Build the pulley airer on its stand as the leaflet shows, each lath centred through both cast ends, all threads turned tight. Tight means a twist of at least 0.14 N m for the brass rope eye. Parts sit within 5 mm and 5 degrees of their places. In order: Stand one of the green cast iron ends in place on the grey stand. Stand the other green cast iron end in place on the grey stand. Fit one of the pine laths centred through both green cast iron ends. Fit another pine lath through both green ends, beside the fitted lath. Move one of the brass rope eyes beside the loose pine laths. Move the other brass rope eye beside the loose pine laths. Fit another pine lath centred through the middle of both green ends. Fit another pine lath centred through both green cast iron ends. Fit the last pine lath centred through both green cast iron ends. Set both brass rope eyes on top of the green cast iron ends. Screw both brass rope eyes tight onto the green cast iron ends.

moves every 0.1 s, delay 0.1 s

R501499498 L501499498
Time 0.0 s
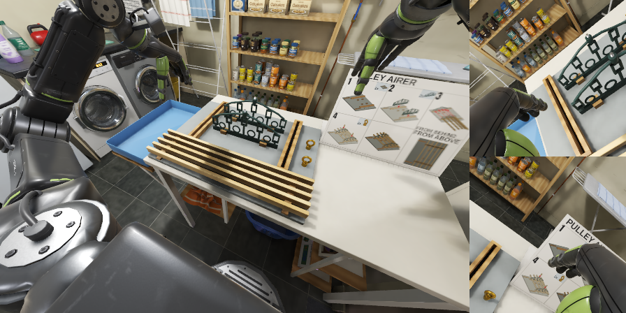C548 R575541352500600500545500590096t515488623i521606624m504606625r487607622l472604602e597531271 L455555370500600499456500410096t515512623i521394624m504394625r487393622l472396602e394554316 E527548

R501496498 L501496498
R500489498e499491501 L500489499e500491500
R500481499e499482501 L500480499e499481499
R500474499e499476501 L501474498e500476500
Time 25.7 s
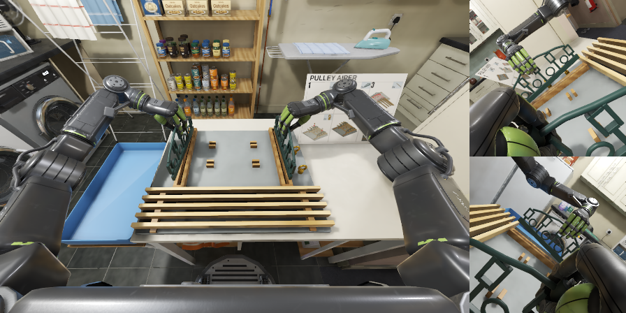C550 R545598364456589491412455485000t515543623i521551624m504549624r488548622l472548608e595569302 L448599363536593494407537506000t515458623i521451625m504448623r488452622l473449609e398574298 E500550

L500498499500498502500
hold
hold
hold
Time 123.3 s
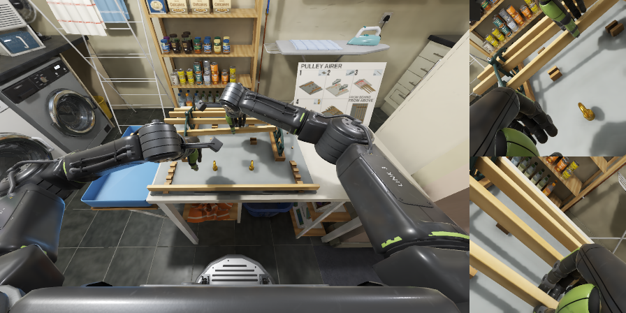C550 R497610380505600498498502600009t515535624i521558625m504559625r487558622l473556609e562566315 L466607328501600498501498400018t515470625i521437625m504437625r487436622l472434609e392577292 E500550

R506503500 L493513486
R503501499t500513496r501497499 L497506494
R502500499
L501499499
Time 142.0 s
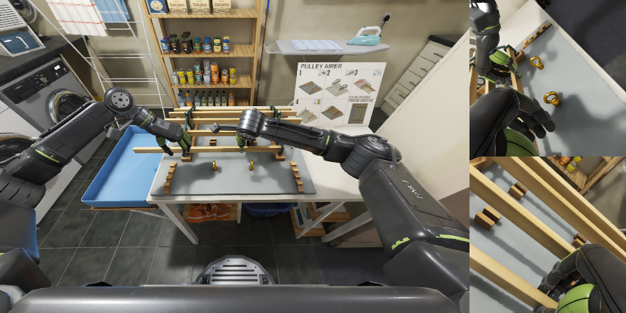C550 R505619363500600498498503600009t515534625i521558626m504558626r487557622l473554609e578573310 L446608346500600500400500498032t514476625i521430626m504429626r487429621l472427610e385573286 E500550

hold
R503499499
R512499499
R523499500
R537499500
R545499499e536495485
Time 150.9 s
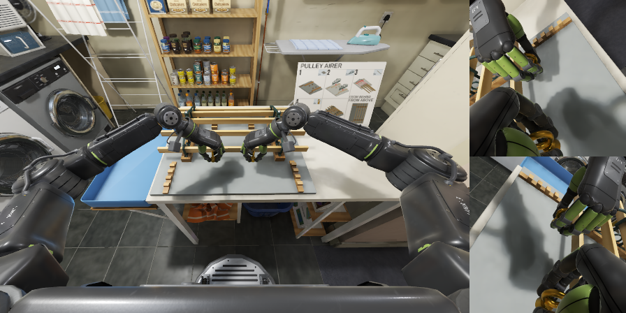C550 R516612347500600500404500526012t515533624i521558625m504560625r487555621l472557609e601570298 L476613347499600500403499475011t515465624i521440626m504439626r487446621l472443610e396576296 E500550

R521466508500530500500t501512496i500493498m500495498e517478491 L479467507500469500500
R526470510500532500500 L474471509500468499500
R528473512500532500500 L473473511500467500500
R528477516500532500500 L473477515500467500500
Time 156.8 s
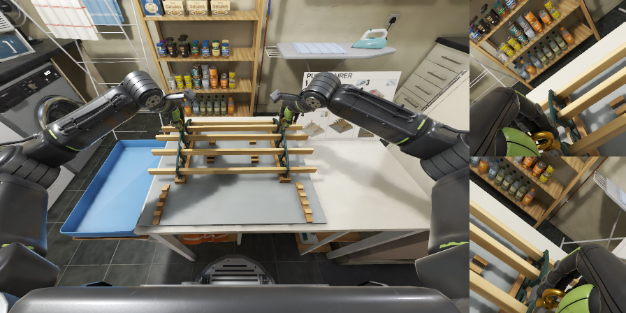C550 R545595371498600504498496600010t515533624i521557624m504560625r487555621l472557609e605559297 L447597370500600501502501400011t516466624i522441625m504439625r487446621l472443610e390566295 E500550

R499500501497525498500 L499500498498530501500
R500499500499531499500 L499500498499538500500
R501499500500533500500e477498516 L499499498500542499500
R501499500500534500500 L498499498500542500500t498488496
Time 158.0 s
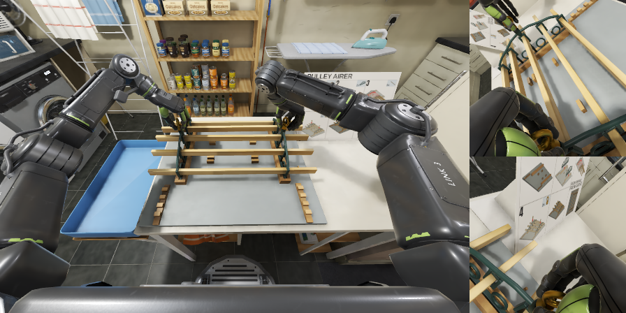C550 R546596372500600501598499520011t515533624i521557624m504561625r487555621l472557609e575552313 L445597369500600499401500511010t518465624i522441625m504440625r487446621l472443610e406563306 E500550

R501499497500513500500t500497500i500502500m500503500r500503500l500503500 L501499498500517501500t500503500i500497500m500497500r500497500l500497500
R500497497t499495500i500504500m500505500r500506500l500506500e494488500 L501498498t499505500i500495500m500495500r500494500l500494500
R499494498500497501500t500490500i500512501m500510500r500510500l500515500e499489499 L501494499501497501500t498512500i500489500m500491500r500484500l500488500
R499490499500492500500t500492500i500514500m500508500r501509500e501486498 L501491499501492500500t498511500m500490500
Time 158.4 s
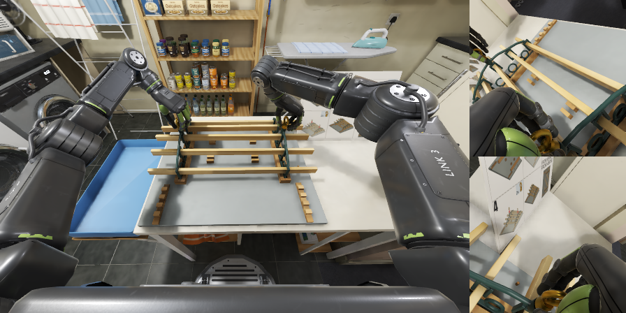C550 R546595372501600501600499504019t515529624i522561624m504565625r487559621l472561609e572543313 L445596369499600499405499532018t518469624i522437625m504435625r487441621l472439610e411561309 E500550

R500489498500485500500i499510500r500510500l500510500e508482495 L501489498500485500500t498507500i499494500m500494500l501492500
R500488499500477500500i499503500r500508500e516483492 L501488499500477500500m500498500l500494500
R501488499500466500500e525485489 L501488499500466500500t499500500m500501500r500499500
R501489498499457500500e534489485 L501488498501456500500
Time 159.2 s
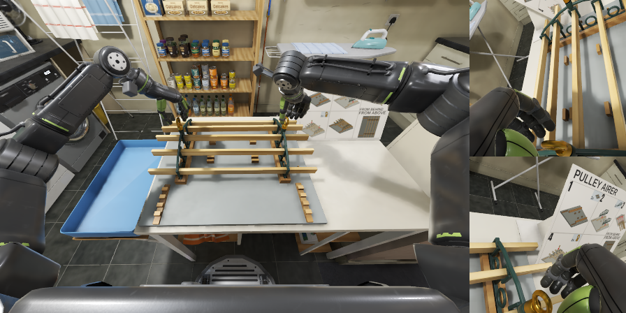C550 R545587371501600501550499587035t515522624i521572625m504571625r487572621l472574609e597535301 L446588370499600499422499437034t515478624i521429625m504429625r487429621l473426610e390562295 E500550

R501493498500450500500 L502492500500450499500e496488498
R501497498500451500500m500499500l500498500 L502495500501451500500t500499500i500501500m500501500r500501500
R501499499499453501500t500504500i500496500m500496500r500496500l500495500e517512488 L501499500501452500500t500495500i500504500m500505500r500505500l500503499
R501499499499455501500l500495500 L500498501501454500500
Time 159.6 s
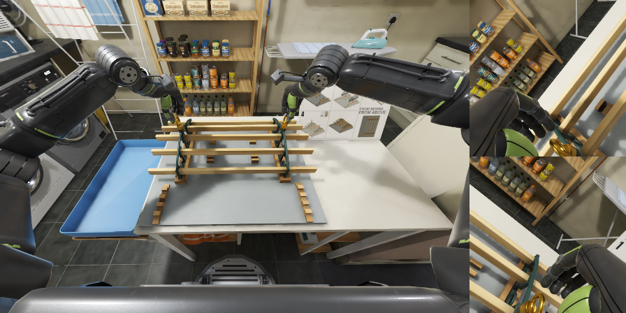C550 R545584371501600500479500598034t515522624i521571625m504571625r487572621l472573609e607539294 L446585370499600500484500401033t516478624i521429625m504429625r487429621l473426610e390558296 E500550

R501499499500456501500t500504500m500496500r500496500 L500499501500455500500t499495500i500505500m500504500r500504500l500504500
R501500499500456501500t500503500i500497500m500497500r500497500 L500500500500456500500i500501500m500501500l500503500
R501499499500456500500t500501500i501500500m499500500e489525513 L500499500500455500500i500502500m500501500
R500500498500454500500i500499500m500499500e479527521 L500500499499454500500t500496499i500502500m500502500e532483521
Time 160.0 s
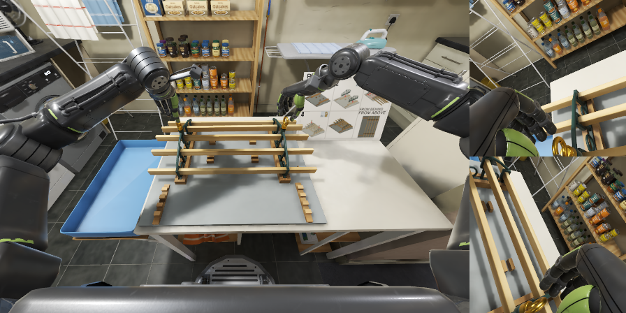C550 R545584371501600500424500565025t515527624i521567625m504566625r487567621l472569609e606547296 L446585371500600501548501412023t515472624i521434625m504434625r487434621l473431609e401557304 E500550

R501502498499453500500t500502500e485517514 L500502499499453500500t500499500i500501500m500501500e533470519
R500501499500457500500t500501500m500499500 L498500499500457500500e530468514
R499501499500464500500t500503500i500499500 L499501499500465501500t500502500e529475511
R498501498499473500500t500501500 L498501499500474501500t500501500e522483507
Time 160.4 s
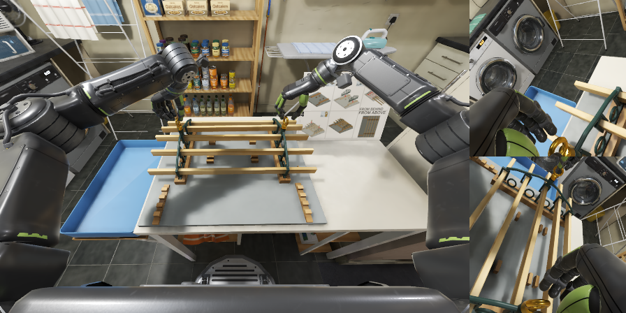C550 R546585370500600501400500506023t515528624i521566625m504566625r487566621l472569609e595550304 L446586370499600500591501459021t515471624i521435625m504435625r487434621l473432609e413545310 E500550

R500501498500482499500t500503500m500499500 L499501498500482500500e517487505
R499499499500490499500t500499500m500500501 L499499498500490499500
Rt500503500i500499500m500499500
Rt500498500m500501500 L500499499500500500500
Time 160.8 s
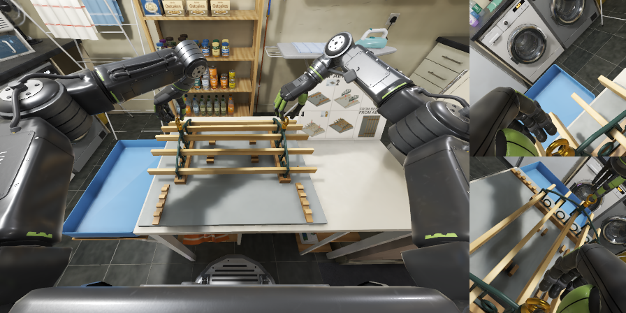C550 R546586370500600500401500483021t515529624i521566625m504565626r487566621l472569609e589550308 L446586370499600500598501481022t515472624i521435625m504435625r487434621l473432609e417541311 E500550

Rm500500499
hold
hold
R500503498501497500500t500504500i500496500m500496500r500496501l500495500 L499504499500491499500t500496500i500505500m500505500r500504500l500505500e509497503
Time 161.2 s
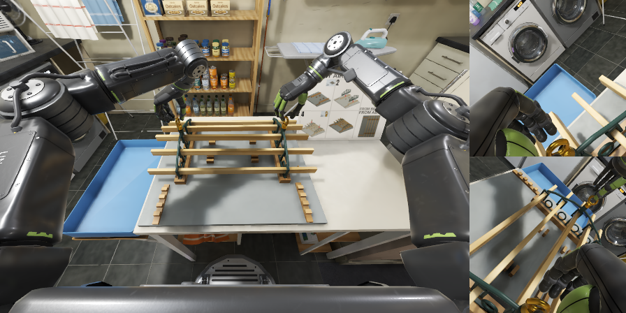C550 R546586370501600500401501483022t515528624i521565625m504565625r487566621l472569609e589550308 L446586371499600500598501481022t515472624i521435625m504435625r487434621l473432609e417542311 E500550

R500507498501494501500 L499507499499484499500e515495504
R501508499501494501500r500495500l500495500 L499507500499486500500t500496500i500505500m500505500r500505500l500505500e515496504
R500506499t500503500i500496500m500496500r500494500l500495500 L500505500500493500500t500496500i500505500m500505500r500505500l500505500
R500503498500506500500t500503500m500496500r500494500l500495500 L500502499500504500500t500496500i500505500m500505500r500505500l500504500e500495499
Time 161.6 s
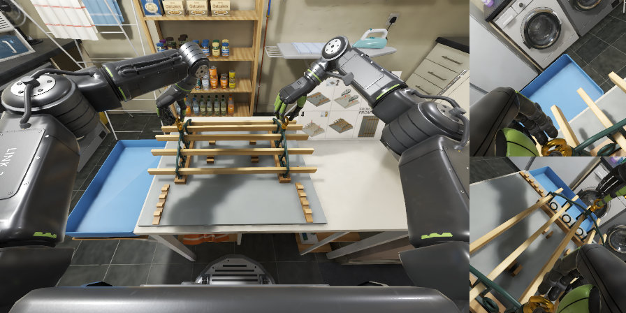C550 R546589371500600501403500476015t515532624i521561625m504561625r487562622l472563609e588551308 L445590371499600499600501498013t515468624i521440625m504440625r487439621l473437609e422540312 E500550

R499500497500516500500t500503500i500496500m500496500r500495500l500495500 L500500498500516500500t500496500i500505500m500505500r500505500l500504500e491489495
R499498498500529500500t500503500i500496500m500496500r500494500l500495500 L499498497500529499500t500496500i500501500m500505500r500505500l500504500e480481489
R499498498500539500500t500503500i500496500m500496500r500494500l500495500 L500499497500540499500t500496500m500505500r500505500l500504500
R499499499500545500500t500504500i500496500m500501500l501495500 L500499498500546499500t500499500i500501500m500502500r500506500l500506500e464492482
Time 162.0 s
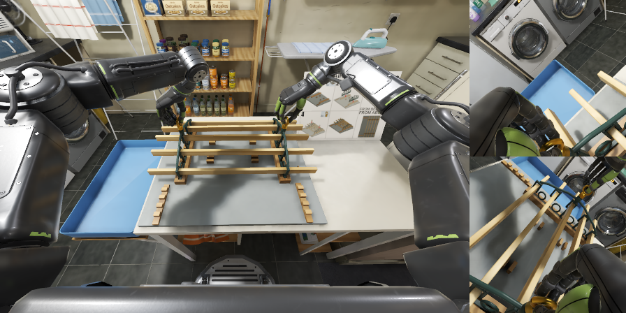C550 R546589370500600501400500507007t515535624i521556625m504558625r487554622l472557609e599552302 L446590371500600499595500468004t515464624i521443626m504446626r487445622l473442609e413534308 E500550

R499499499500548501500t500499500i500495500 L501499498500549499500t501491496i500509497m500502498r500505500l500506500
R499499500501547501500t501502499i500498500m500498499 L500499498500548499500t501481492i499516494m501503497
R498499500501545501500t502512496i500495498m500493498l500499500 L500499498501546499500t502475488i499519492m501505496
R498498500500544501500t504524491i499491495m500490497r500499500 L500498498501545499500t501477490m501506497
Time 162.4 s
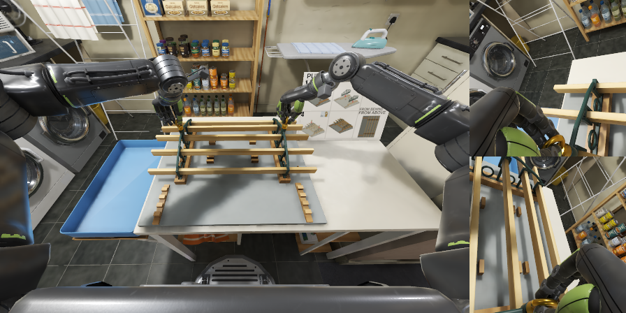C550 R545590371500600501427499568005t514535624i521552625m504559626r487551622l473553609e609550294 L446591370500600498551499414000t516459623i521446625m504448624r487450622l473449609e397535299 E500550

R499498499500544501500t504527488i499488494m501490496e499496501 L500497498501546499500t501479490i499513494m500507496
R500498499500545500500t504523490i499487493 L500497498500546499500m500508496
R500497499500544500500i499485493m501491496l500499500 L500497498500544499500
R499497499500542500500t503520491 L500496497500543498500t500480491
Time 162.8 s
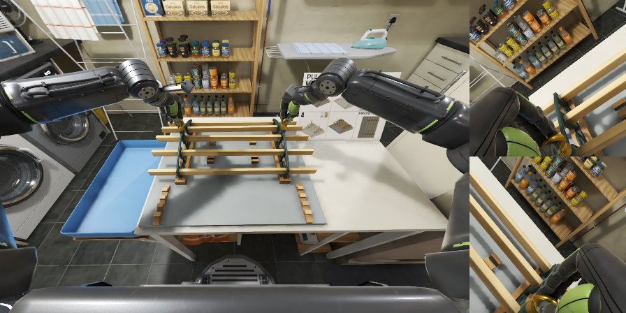C550 R545591371499600501483499598000t515542622i520552624m504556625r487550622l473552609e607548295 L446592370499600499487499401000t517458622i521446625m504448624r487451622l473449609e387541291 E500550

R499496500500540500500 L499496497500542498500
R500496500500540500500e474492519 L499496498500541499500
R501496500500541500500t500519492e469492520 L500496497500541499500e507520511
R501496500500543500500e464494522 L501496497499544499500e516529518
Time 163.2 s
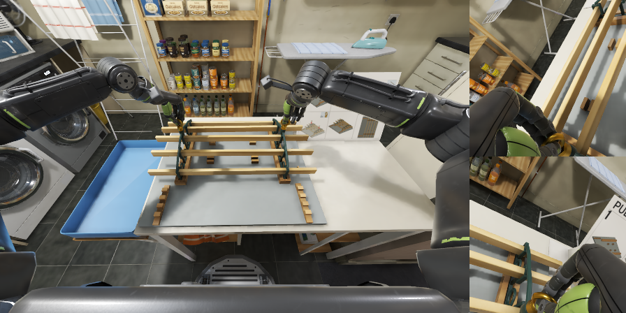C550 R545590371499600502541499591000t517543622i517551624m504554625r487550622l473551609e597545302 L446591370500600499432499426000t517458622i521446625m504447624r487451622l473449609e386547291 E500550

R500496500499547500500e458495523 L500496497499549500500e525525527
R500496500499550500500e454489521 L500497497499552500500e536512531
R501496499499551500500t499519491i503486494e452477516 L500496497500552499500
R501496498500545500500t500511495i502492496m500496498e455474511 L500496497500546499500t500489496i500508497m500505498
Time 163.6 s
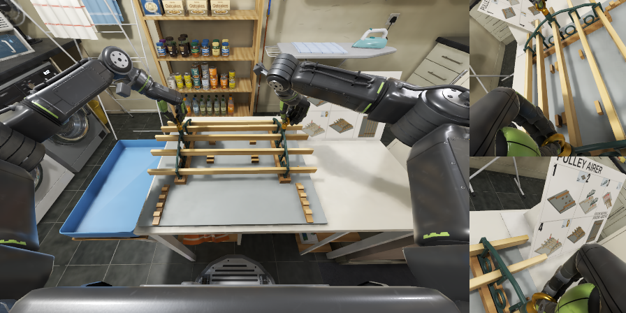C550 R546590371499600502589500545000t516543623i517550624m504555625r487550622l473551609e580540310 L446591369500600499401500489000t517458622i521446625m504447624r487451622l473449609e399553302 E500550

R501495498500534500500t500501500i500499500m500499500e463481507 L500496497500535500500t500499500i500501500m500501500
R500495499500521501500t500498500i498502500m500501500r500502500l500502500e475488503 L501496497500522501500t500502500i500498500m500498500r500498500l500498500
R500495499500508501500t500497500i499504500m500504500r500505500l500504500e486491501 L500496497500508501500t500503500i500496500m500496500r500495500l500496500
R500494498500495501500t501491500i498511501m500508500r500516501l499511500e499491498 L500495497500495501500t499508500i500491500m500493499r500484501l500488500
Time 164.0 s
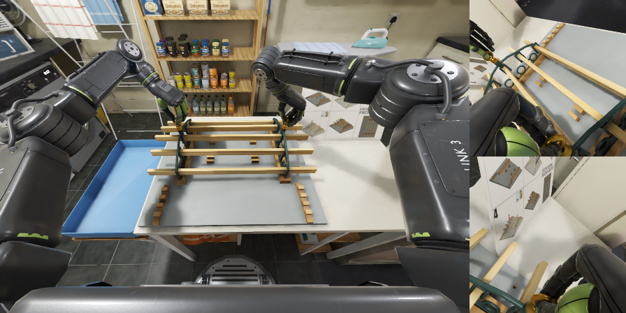C550 R546590371500600502600500503000t515539623i517553624m504557625r487551622l473552609e570533311 L446590369501600499406501533001t517461623i521443625m504446624r487450621l473448609e411551309 E500550

R500491498500483500500t500489500i500512500m500509499r500512500l500513500 L500493497500483501500t499510500i500491499m500490500r500488500l500486500
R500489498500470500500t500490501i502511501m500506500 L501491498500470501500t498510501i500493500m500492501
R499488499500456500500t499495501i502505500r500504499l500507500 L501489499500455501500t499505501i500497500r500496500l500494500
R500490498500448500500i503501501 L502489499500447501500i500500501m500498501r500497500e459495470
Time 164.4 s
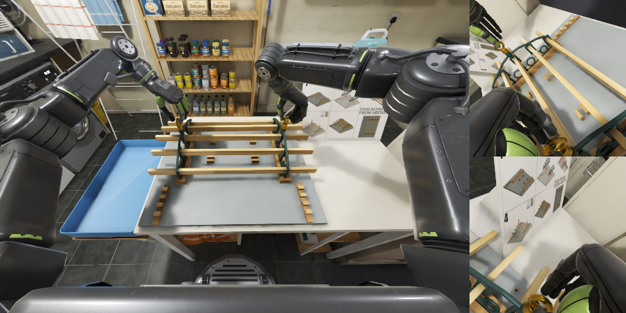C550 R546586372499600502594500535022t515529624i518565625m504566625r487564622l473565609e580529308 L446587369500600499400500501021t515472624i521434625m504436625r487437622l473434609e398552302 E500550

R500493497500449499500i503499500r500502500 L502493498500447500500i500501500e466487472
R501496497500452499500 L503497499500451500500m500499500e477486478
R501498499500453500500i501500500 L502498500501453500500
R501500499500455501500 L502500500501455500500
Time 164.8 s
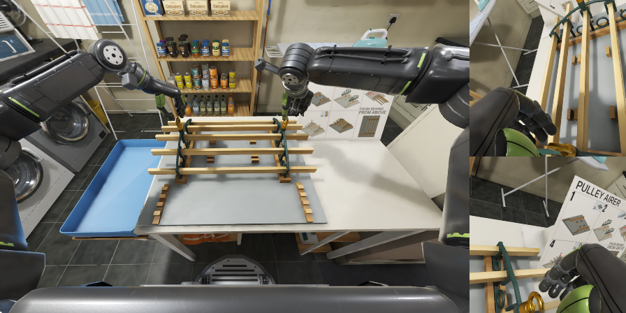C550 R545584371500600501552499585023t515528624i521565625m504566625r487566622l472568609e593528302 L446585370499600498421498439022t515472624i521435625m504435625r487434622l473433609e388547294 E500550

R501500499500456501500 L502499500500456499500
R501500498500457500500 L502498500500456499500e506482503
R501500498500457500500 L501498500500456500500
R501500498500458500500 L500498501500457501500
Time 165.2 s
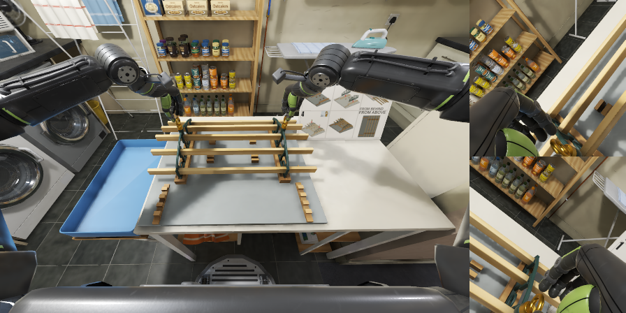C550 R545584371500600501481499598023t515528624i521565625m504566625r487566622l472568609e607535293 L446585370501600499483499401022t515472624i521435625m504435625r487434622l473433609e388540293 E500550

R501499499500458501500 L500500501500457501500
R501499499500458500500 L500499500500458501500e526491520
R501499499500456500500e491528514 L500500500500456500500
R500500498500453500500e482538521 L499500500500453500500
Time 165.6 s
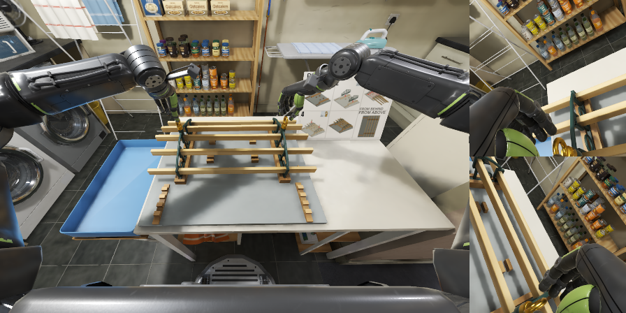C550 R545584371500600501427500569023t515528624i521565625m504566625r487566622l472568609e607544295 L446585371501600500544499410022t515472624i521435625m504435625r487434622l473433609e398536300 E500550

R501503498500452500500 L499501499499451501500
R501502498500453500500 L499502499499453501500e541497521
R500501498501459500500 L500503498499459500500e539491516
R499502498501470499500 L499502498499470500500e530490510
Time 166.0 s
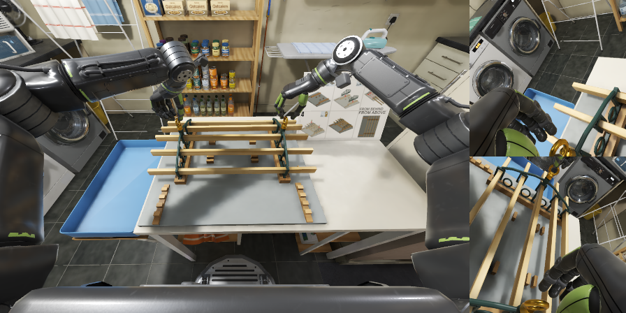C550 R546585370499600501400499507023t515528624i521565625m504566625r487566622l472568609e595551304 L446586371500600500591500458022t515472624i521435625m504435625r487434622l473433609e414534308 E500550

R499502498500482499500 L499501498499482500500e521492506
R500500498500491499500 L500501498500492500500
R500499498
L500499498
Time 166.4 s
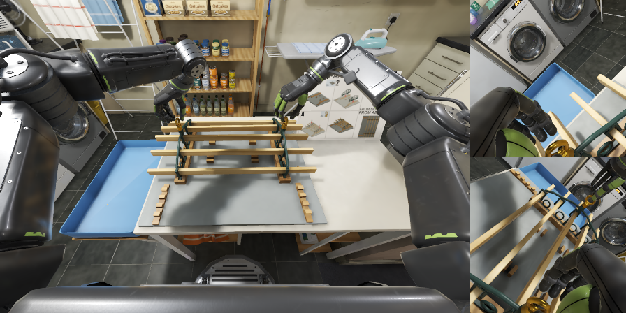C550 R546586370499600501401500484023t515528624i521565625m504566625r487566622l472568609e590551307 L446587371500600500598500481022t515472624i521435625m504435625r487434622l473433609e419531309 E500550

hold
R499500499500502500500t500505500i500495500m500496500r500495500l500495500 L499500499499498500500t500495500i500504500m500505500r500505500l500505500
R499504500500505500500 L499504498499491500500e512497503
R499507500500508500500t500505500i500495500m500495500r500494500l500494500 L499507498500486501500t500495500i500504500m500505500r500505500l500505500e518494504
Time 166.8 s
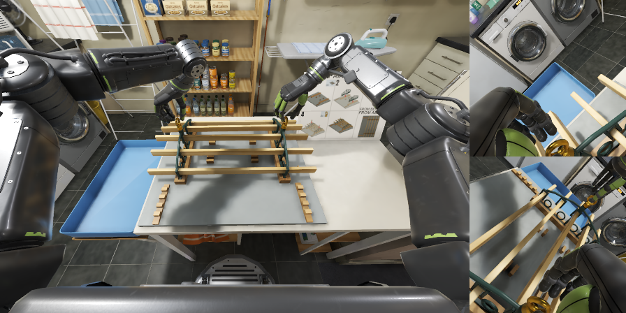C550 R546586370500600501401500485019t515530624i521563625m504564625r487564622l472565609e591551307 L446587371500600499599500483018t515470624i521437625m504437625r487437622l473435609e421531310 E500550

R500507499500507500500t500505500i500495500m500495500r500494500l500494500 L499506498500488501500t500495500i500504500m500505500r500505500l500505500e515496503
R500505499500506500500t500504500i500495500m500495500r500494500l500494500 L500504498500495500500t500496500i500504500m500505500r500505500l500505500e508499502
R499502499500511500500t500504500i500495500m500495500r500494500l500494500 L499502499500506500500t500495500i500505500m500505500r500505500l500505500e498498498
R498499498500520500500t500505500i500495500m500495500r500494500l500494500 L499500499500518500500t500495500i500505500m500505500r500506500l500505500
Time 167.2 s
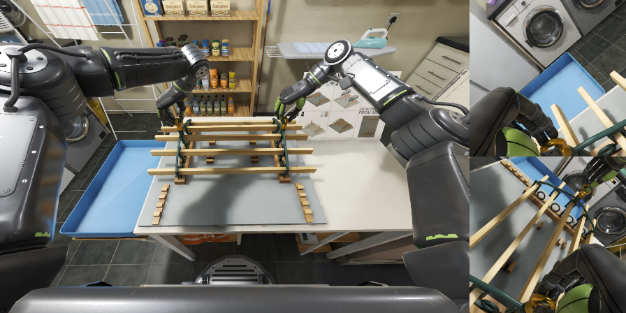C550 R545589371500600501400500496007t515536624i521557625m504558625r487557622l472558609e594553305 L445590370500600499600500495007t515464625i521442625m504443625r487443622l473441609e423529310 E500550

R499499498500533500500t500505500i500495500m499500500r500495500 L499499498500532499500t500495500i500505500m500499500r500505500l500505500
R499499499500542500500t500502499i500498499m500499499r500496500l500497500 L501498498500541499500i500501500m500498500
R499499499501545501500t502512495i499495497m500496497 L501499498500543499500t500492497i500505498m500502499r500503500l500503500
R498499499501545501500t504522490i499490495m501491496 L500499498500543499500t501482492i499511495m500506498
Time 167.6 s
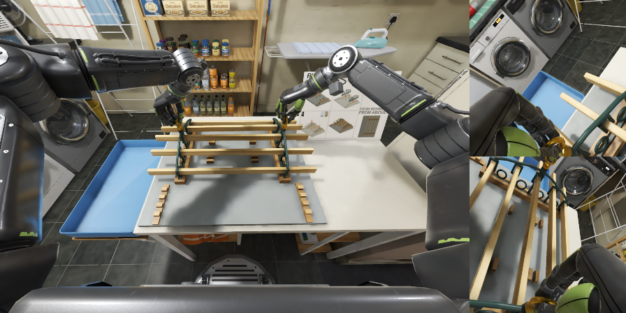C550 R545589371500600500411500545003t514538625i521553625m504558626r487551622l472553609e605553297 L446590371500600499586500449003t516461625i521442626m504444625r487448622l473447609e411527305 E500550

R498498499500545500500t505526488i499487494m501490496 L500499498500543499500t502474487i499517492m500509496
R498497499500545500500t504523489 L500498498500543499500i499517493
R499497499500545500500t504521490 L500497498500543499500i499517493e468506479
R499497500500547500500t503521490i499486494 L500497498500545498500m501507497
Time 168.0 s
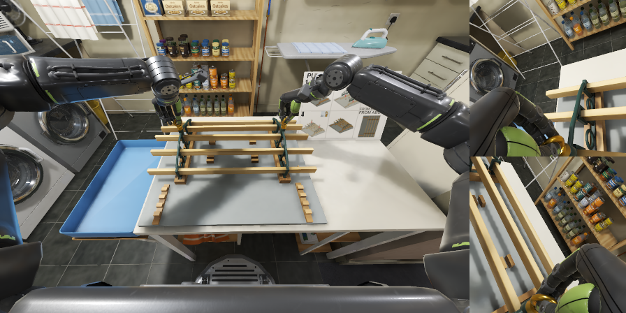C550 R545590371499600500457499590000t515543623i520553625m505557625r487550622l472552609e608549294 L446590370499600498539499408000t516458623i521444625m504447624r487450622l473448609e396530296 E500550

R499497500500549500500m500490496 L500497497500547498500t501477489
R499497500500548500500i500487494 L499497497500545499500
R500496500500545499500 L499497498500542499500e487513491
R500496500500543499500 L500497498500540498500
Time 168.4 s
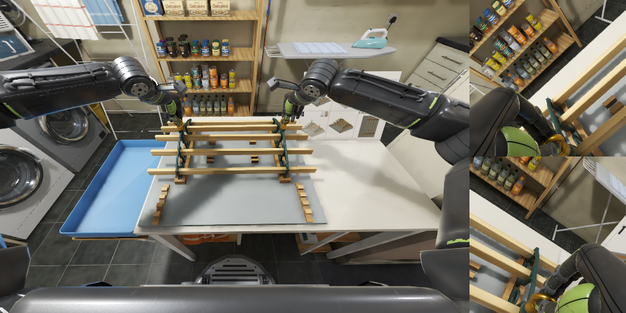C550 R545590371498600501524499597000t517542623i520551624m505555625r487550622l472552609e600546300 L446591370499600499474498403000t517457623i520444625m504446625r487450622l473448609e387535290 E500550

R500496500500542500500 L500497498500539498500
R500496501499542500500 L500496498499539499500t500479490m500508496e503529510
R500496501499543500500t501522490i499490495m500492496e461494519 L500496498499541500500e510535516
R500497500499546500500e457484517 L499497498500546500500e520532522
